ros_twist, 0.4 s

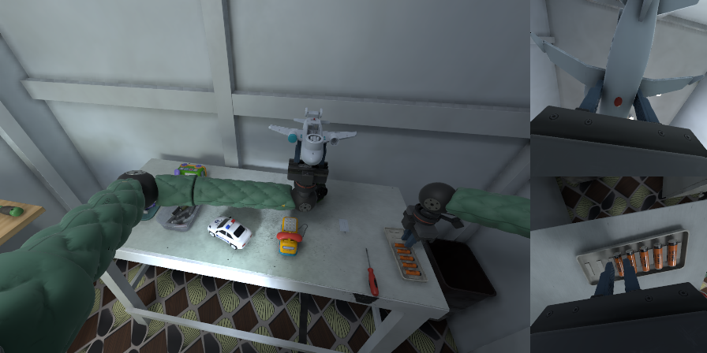R 651 -400 41, -1 0 -100, -100 -4 1, 17. L 650 -29 397, 0 0 100, 0 100 0, 51. Base. Head 9 39. Camera 148 10 684, 76 13 -64, 16 -99 0

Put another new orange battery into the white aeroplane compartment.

right_twist: {linear: {x: 0.001, y: -0.003, z: -0.043}, angular: {x: 0.00, y: -0.01, z: 0.02}}
right_gripper: {position: 0.017}
left_twist: {linear: {x: 0.000, y: 0.000, z: 0.000}, angular: {x: 0.00, y: 0.00, z: 0.00}}
left_gripper: {position: 0.041}
cmd_vel: {linear: {x: 0.000, y: 0.000}, angular: {z: 0.000}}
head: {pan: 0.00, tilt: 0.00}
